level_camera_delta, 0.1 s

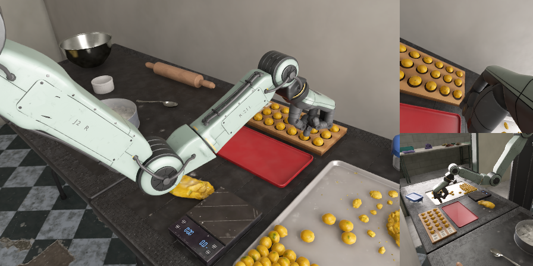R 259 531 759, 2 100 1, 91 -2 42, 0, tips 27 52 97, 24 57 149, 7 53 90, -13 48 80. Base. Camera 614, -4 56 83, 100 7 0

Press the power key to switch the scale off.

R457501469500489501500t501501500i500500501m500500500r500500500 B500500500
